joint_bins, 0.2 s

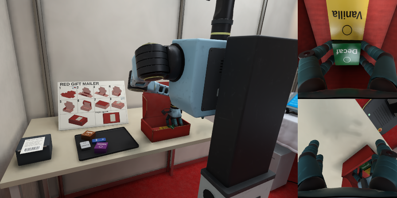R joints 61 71 -80 127 -108 82 102, 365 -252 905, 0 0 -100, -71 71 0, 112, tips 18 -66 131, 19 66 131, -19 66 131, -19 -66 131. L joints 69 -5 -103 67 -106 72 78, 409 -94 805, 0 0 -100, 100 1 0, 48, tips 19 31 131, 19 -34 131, -19 -33 131, -19 32 131. Torso joints 742. Base. Camera -403 460 1273, 87 -40 -28, -41 -91 4

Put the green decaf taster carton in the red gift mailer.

128 128 128 128 128 128 128 255 128 128 128 128 128 128 128 128 128 128 128 128 128 129 128 129 128 128 128 77 128 128 128 128 128 128 128 128 128 128 128 128 128 128 128 128
